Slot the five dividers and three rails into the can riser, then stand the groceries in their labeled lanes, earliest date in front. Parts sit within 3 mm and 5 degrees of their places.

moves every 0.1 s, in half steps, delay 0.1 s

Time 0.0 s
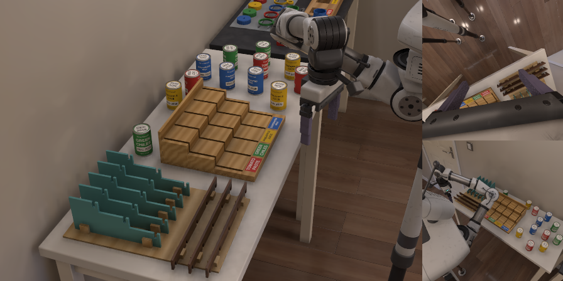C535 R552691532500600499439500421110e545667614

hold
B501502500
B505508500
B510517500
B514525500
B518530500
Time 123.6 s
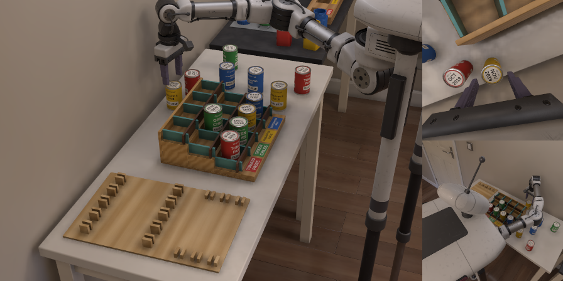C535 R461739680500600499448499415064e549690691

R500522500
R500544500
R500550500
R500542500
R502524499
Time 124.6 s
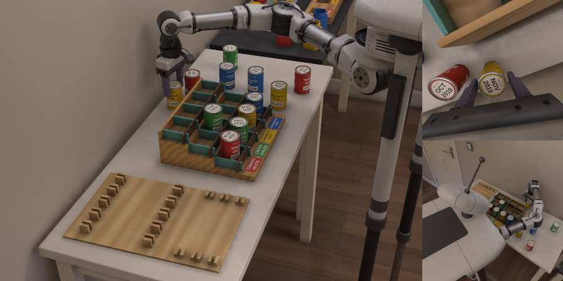C535 R461750680500600500448499415064e550695693

R500498500500500500460
R500498500500500500460
R500500500500500500460
hold
R500500500500500500460
R500500500500500500490
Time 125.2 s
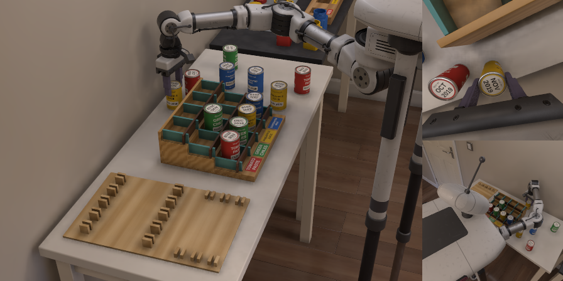C535 R461750680500600499448499415053e550695693

R500484500500500500490
R499458498500500500490
R503428495
R508406491502502499500
R516400484502504499500
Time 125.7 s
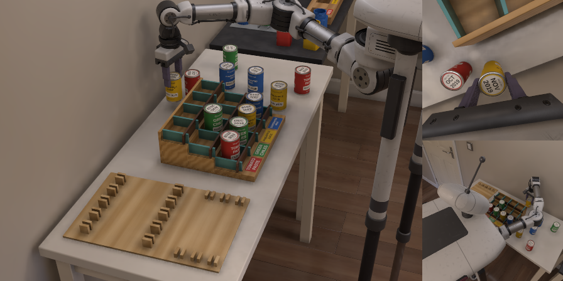C535 R461739679500600500448500415053e550691692

R523402474500508500500
R534414463498512501500
R549428450500518500500
R558446439499522498500
R564466431499526498500
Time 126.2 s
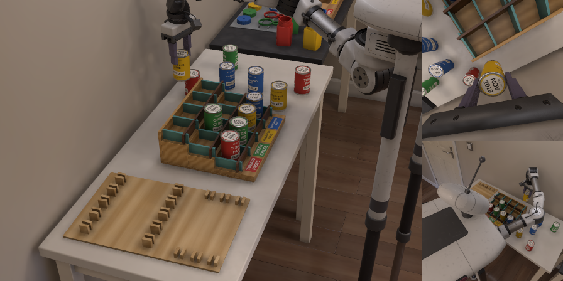C535 R471715669499600500438500421053e555678691

R569484427500530500500
R570494426500530500500e538474513
R570504426497530499500e535478510
R570514426497528499500
R564528433499526498500
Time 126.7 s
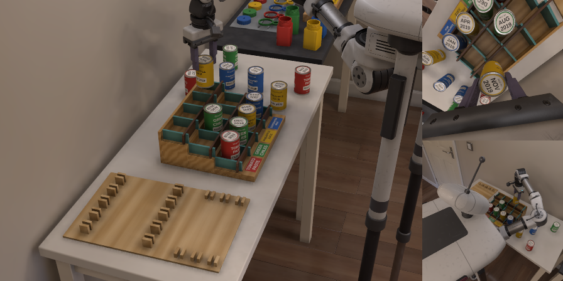C535 R487712651499600500421500439053e564671694

R555544442500520500500
R537554460498512501500
R517552482
R503536497499502498500
R500516500
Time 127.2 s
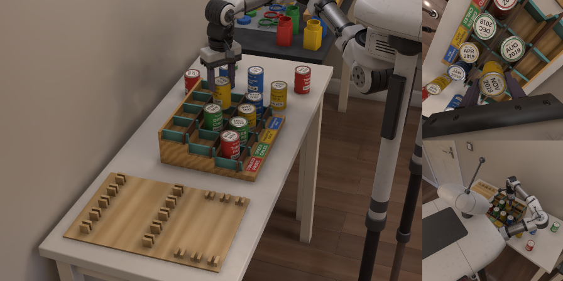C535 R499725639499600500413499451053e568672697

hold
hold
hold
R500514500
R500530500
R500538500
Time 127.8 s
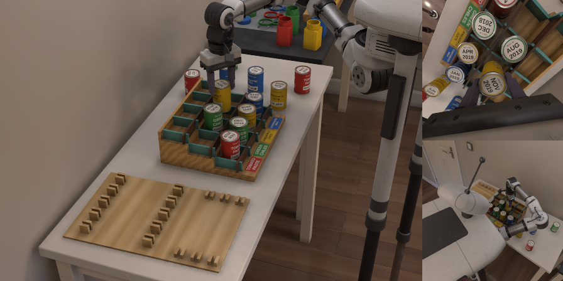C535 R499727639500600500412500452053e567673697

R500538500499500503500
R502530499
R500520500500500500500
R500512500
hold
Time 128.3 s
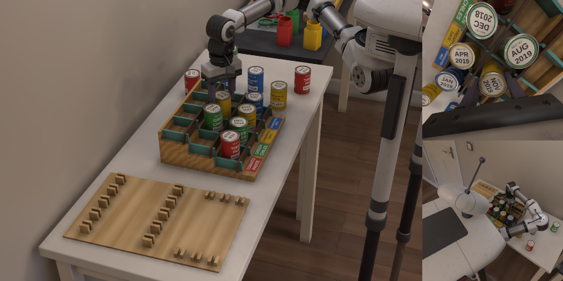C535 R499736638499600500412499452053e567677699

hold
R500504500500500500511
hold
hold
hold
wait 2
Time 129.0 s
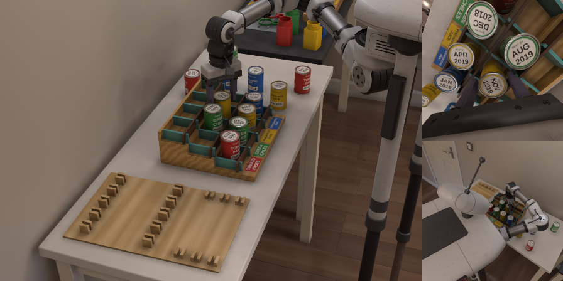C535 R499737638499600500412499452064e567678699

R500482500
R500452500
R506426511500498500500
R514412531500496500500
R527422556500494500500
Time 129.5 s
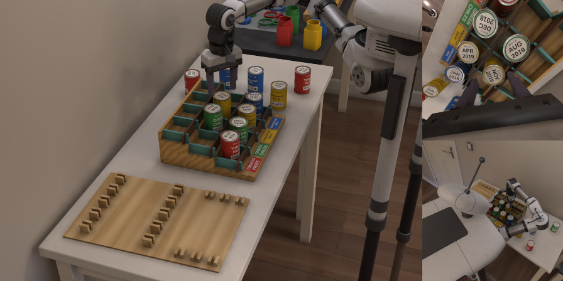C535 R500727639499600500413499451064e568674698

R536442579500492500500
R543464591499490498500
R545480597499488498500
R546492601502486499500e578520527
R546498603502486499500e579520522
